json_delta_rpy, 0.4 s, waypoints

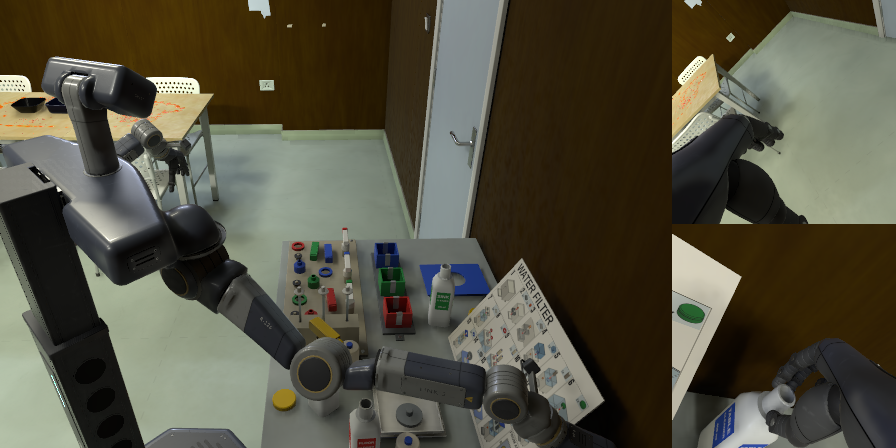R 388 -886 173, 12 -27 -96, 41 -87 29, 23, tips 15 27 125, 24 65 126, 6 66 126, -10 40 66, -21 39 59. L 412 499 214, 0 0 -100, -79 -62 0, 96, tips 15 12 123, 21 -106 124, 4 -106 125, -13 -107 122, -28 -104 102. Base. Camera -259 -938 986, 59 61 -53, 72 -70 0

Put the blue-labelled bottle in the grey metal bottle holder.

{"right": {"position": {"x": 0.3, "y": -0.8, "z": -0.4}, "rotation": {"roll": -0.1, "pitch": -0.1, "yaw": -0.1}, "grip": 0.05, "thumb": {"thumb_x": 1.9, "thumb_y": 19.2, "thumb_z": -6.0}, "index": {"index_x": -1.0, "index_y": -10.7, "index_z": -3.2}, "middle": {"middle_x": 0.0, "middle_y": -8.5, "middle_z": -2.9}, "ring": {"ring_x": 0.0, "ring_y": 0.0, "ring_z": -3.0}, "little": {"little_x": 0.0, "little_y": 0.0, "little_z": -2.0}}, "left": {"position": {"x": -0.1, "y": -0.2, "z": -0.8}}, "base": {"forward": -0.2, "left": 0.1, "turn_left": 0.0}}
